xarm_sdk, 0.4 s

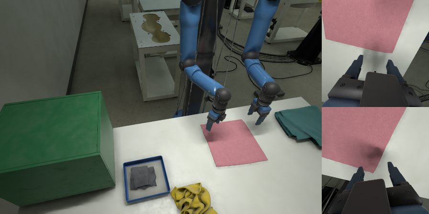R 434 -134 932, 2 -1 -100, 50 -87 2, 71. L 438 128 930, 2 0 -100, -100 0 -2, 70. Base. Camera 966 -563 1731, -67 15 -73, 22 98 1
right.set_servo_cartesian([433.5, -134.2, 932.0, 179.0, -0.9, 29.7])
right.set_gripper_position(638)
left.set_servo_cartesian([438.3, 128.2, 930.0, -178.8, 0.2, -90.0])
left.set_gripper_position(632)
base.move(0.0, 0.0, 0.0)

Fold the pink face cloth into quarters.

right.set_servo_cartesian([452.0, -139.3, 943.0, 178.3, -0.6, 45.9])
left.set_servo_cartesian([458.8, 133.9, 944.1, -178.7, 0.3, -89.9])
base.move(0.0, 0.1, 0.0)
